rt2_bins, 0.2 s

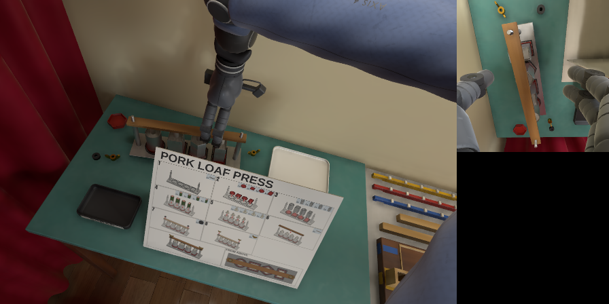R 748 -170 1043, 0 0 -100, -99 16 0, 103, tips 0 -68 177, 15 59 178, -15 57 178. Base. Camera 284 -190 1608, 56 -2 -83, 16 -98 13

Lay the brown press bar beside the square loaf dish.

0 130 136 129 127 127 133 113 128 133 128 128 122 128 128 122 128 128 128 128
